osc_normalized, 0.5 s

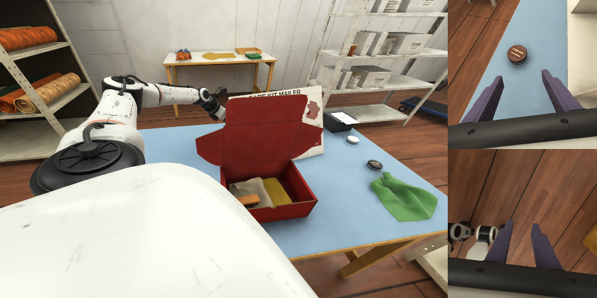R 402 -362 161, 0 0 -100, -5 -100 0, 35. L 527 683 60, 70 3 -72, 5 -100 0, 72. Base. Head 60 40. Camera 112 74 505, 38 66 -64, 87 -50 0

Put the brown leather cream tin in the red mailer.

[0.000, 0.000, 0.000, 0.000, 0.000, 0.000, 0.46, 0.156, 0.034, -0.066, -0.002, -0.001, 0.038, -0.13, 0.000, 0.000, 0.000, 0.000, 0.000]
